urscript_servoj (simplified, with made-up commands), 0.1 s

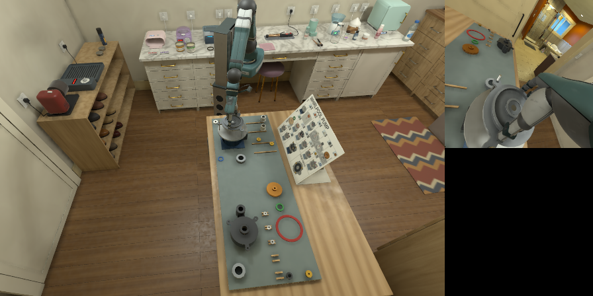R joints 81 28 105 10 13, 171 -585 1063, 13 1 -99, -3 -100 -1, 66, tips 16 -8 124, 16 100 125, 7 45 63. Torso joints 720. Base. Camera 455 -1425 1921, -24 58 -78, 93 38 0
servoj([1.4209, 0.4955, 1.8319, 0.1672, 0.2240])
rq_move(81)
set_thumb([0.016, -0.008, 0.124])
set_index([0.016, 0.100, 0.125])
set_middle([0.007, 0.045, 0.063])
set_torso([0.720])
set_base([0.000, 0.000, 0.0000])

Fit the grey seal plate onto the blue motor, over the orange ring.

servoj([1.4220, 0.5032, 1.8373, 0.1536, 0.2242])
rq_move(122)
set_thumb([0.015, 0.022, 0.127])
set_index([0.016, 0.073, 0.127])
set_base([0.000, 0.000, 0.0003])
